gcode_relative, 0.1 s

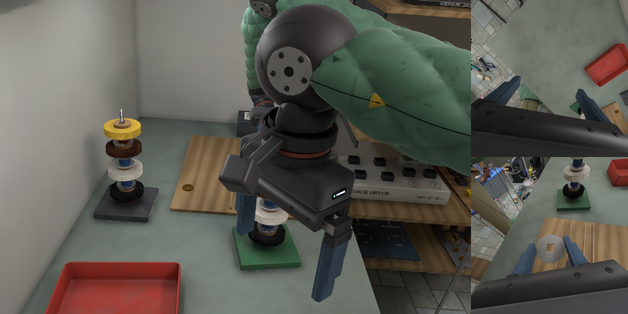R 204 -778 165, 28 74 -61, 95 -30 7, 55. L 825 -124 475, 0 0 -100, 0 -100 0, 110. Base. Camera 1091 112 777, -56 -68 -48, -79 61 6

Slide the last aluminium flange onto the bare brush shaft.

T1 G91 G1 X17.5 Y-5.4 Z11.1 A-0.2 B0.3 C-3.9 S45.0
